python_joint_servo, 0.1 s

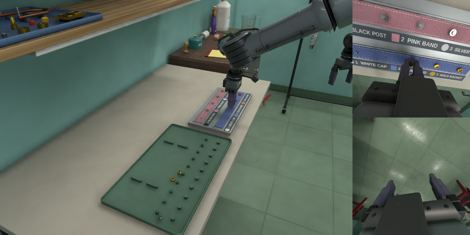R joints 17 1 3 84 -1 -101 -2, 527 -268 76, 0 0 -100, 0 -100 0, 94. L joints 43 43 -53 73 -80 -31 157, 491 343 46, 0 0 -100, 77 -64 0, 14. Torso joints 509. Base. Camera -502 835 627, 83 -19 -52, -23 -97 -1
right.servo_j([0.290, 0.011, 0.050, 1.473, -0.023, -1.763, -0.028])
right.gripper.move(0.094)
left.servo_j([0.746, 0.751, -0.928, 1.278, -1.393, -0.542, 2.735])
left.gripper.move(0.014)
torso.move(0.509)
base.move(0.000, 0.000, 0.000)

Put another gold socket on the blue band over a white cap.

left.servo_j([0.749, 0.743, -0.930, 1.267, -1.387, -0.544, 2.729])
left.gripper.move(0.008)
